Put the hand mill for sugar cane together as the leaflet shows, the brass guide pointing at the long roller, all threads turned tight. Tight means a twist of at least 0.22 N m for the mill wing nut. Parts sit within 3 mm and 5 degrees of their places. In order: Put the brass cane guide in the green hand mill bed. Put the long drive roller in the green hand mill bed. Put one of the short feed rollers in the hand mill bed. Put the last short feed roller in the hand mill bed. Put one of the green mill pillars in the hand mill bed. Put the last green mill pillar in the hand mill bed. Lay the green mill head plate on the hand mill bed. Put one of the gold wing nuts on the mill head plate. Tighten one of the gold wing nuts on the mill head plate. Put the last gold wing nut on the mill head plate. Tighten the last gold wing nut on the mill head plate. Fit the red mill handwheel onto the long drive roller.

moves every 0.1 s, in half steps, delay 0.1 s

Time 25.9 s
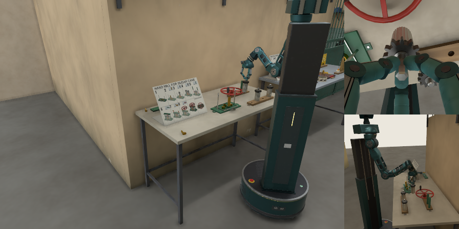C525 R656648759495600498599504484006t500489651i510506652m490506652e700620702

R398484460496476509500
R402486451495474507500
R408492443496472505500
R414498435496470502500
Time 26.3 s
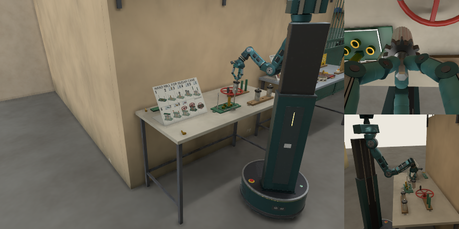C525 R634646750491599494600509503006t500489651i510506652m490506652e692618704

R419506428500466500500
R425512425502462499500
R429520425504460498500
R433524427507458496500
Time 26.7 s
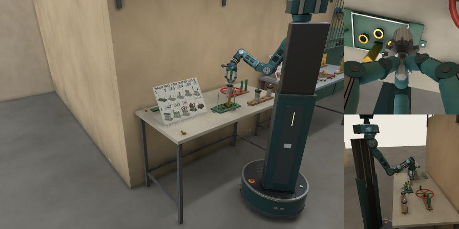C525 R616649734495600493595507529006t500489651i510506652m490506652e683616702

R440528432513458495500
R450526445514462497500
R471514468508476498500
hold
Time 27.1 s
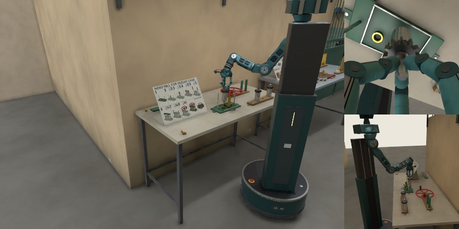C525 R604656721500600500583500556006t500489651i510506652m490506652e675614698

hold
R505494502501500502500
hold
hold
